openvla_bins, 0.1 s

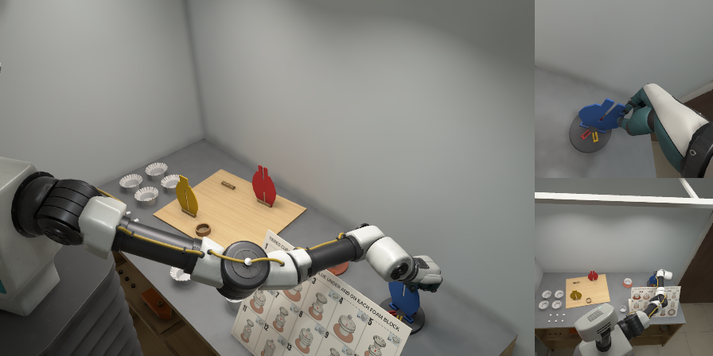R 356 263 1280, 8 71 70, 89 -37 27, 0, tips 15 41 124, 16 54 125, 6 44 67, -9 40 59, -20 39 54. Base. Camera 1117, -6 -81 -58

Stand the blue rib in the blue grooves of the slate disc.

128 128 128 128 128 128 0 128 128 128 128 128 128 128 128 128 128 128 128 128 128 128 128 128 128
